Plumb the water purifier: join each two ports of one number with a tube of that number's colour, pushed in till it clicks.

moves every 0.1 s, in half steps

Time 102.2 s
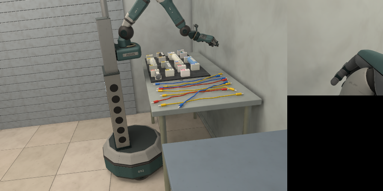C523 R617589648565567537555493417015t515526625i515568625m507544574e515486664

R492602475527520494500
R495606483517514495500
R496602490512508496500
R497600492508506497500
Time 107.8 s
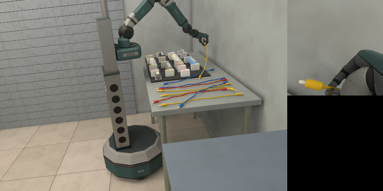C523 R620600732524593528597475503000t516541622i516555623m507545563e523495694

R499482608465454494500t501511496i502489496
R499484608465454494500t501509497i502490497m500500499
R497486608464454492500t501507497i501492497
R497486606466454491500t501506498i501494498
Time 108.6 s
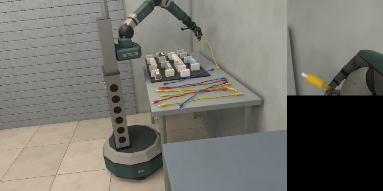C523 R619595773530595495568483571000t515540623i516555624m507545562e522502712

R459496598469452485500
R440500591471452484500
R416508580473452486500
R396514571475454486500
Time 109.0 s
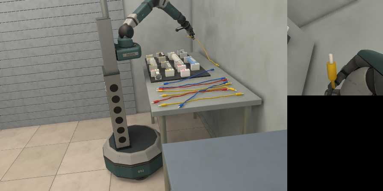C523 R606595790542590488538494592000t516541623i517554624m507545562e518504720

R382520560478456487500
R375520553480458489500t501507498i501493498
R372522547482458489500t501506498i501494498
R374526545484458488500t501508497i501493497
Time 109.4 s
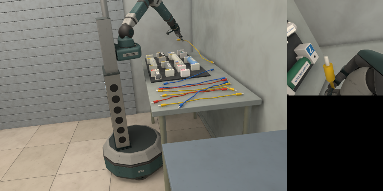C523 R582599800554584491509506599000t516541623i517554624m507545562e508498724

R381532541486460488500t501506498i501494498
R394540535486466490500t501508497i501493497
R419548527491476493500t501506498i501494498
R445554521495486497500
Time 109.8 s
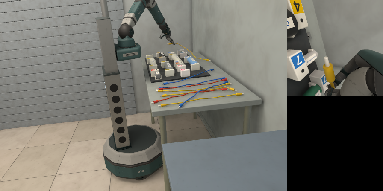C523 R563608807561580497488514598000t516541623i517554624m507545562e501497729

R466558514498492500500t500505499i500495499
R477552510500496500500
R486532504
Rt501507498i501494498
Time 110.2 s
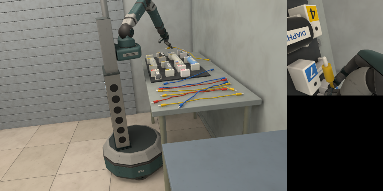C523 R559617808561579498485514598000t515541624i516554625m507545562e502502734

hold
hold
hold
Rt500503499i500497499m500500502
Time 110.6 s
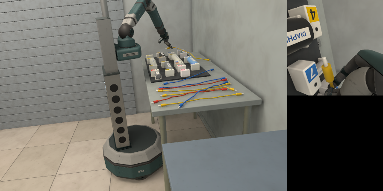C523 R559617808561580498485514598000t515541624i516554625m507545562e502502734

Rt500494500i500505500m500499504
Rt500487501i499512501m499500507
Rt500486501i499513501m499499509
Rt500491500
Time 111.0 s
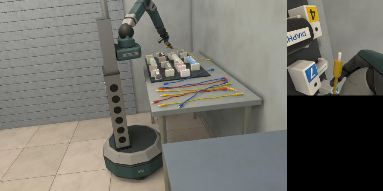C523 R559617808561580498485514598011t515528625i516566626m506544571e502502734

Rt500496500m500499504
Ri500501500m500500502
hold
hold
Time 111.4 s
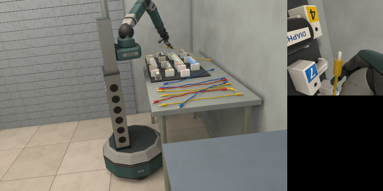C523 R559617808561580498485514598015t515526625i516568626m506543574e502502734

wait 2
R500498500
R496488501
R492472501500498500500
R490446500
